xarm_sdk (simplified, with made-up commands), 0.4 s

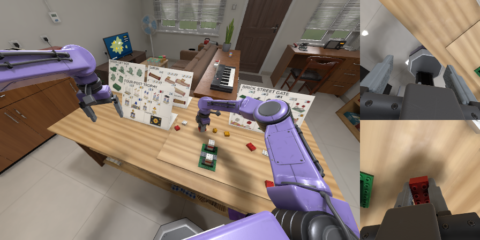R 620 -299 54, 1 -1 -100, 100 1 1, 31. L 560 178 334, 0 0 -100, 0 -100 0, 94. Base. Camera 130 -20 671, 69 -18 -70, -25 -97 0
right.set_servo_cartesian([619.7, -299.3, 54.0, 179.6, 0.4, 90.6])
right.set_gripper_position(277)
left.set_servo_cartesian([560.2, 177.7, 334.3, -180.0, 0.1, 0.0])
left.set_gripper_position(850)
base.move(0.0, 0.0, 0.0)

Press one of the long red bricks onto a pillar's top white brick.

right.set_servo_cartesian([583.0, -299.7, 97.2, 179.9, -0.1, 55.0])
right.set_gripper_position(2)
left.set_servo_cartesian([559.9, 177.6, 334.5, -180.0, 0.0, 0.0])
